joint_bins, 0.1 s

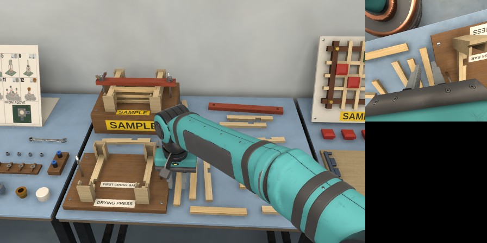R joints -27 -14 125 0 69 35, 443 196 54, 0 0 -100, 14 99 0, 27. Camera -201 213 802, 78 -5 -63, -8 -100 -2

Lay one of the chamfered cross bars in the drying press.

128 129 129 128 126 128 63
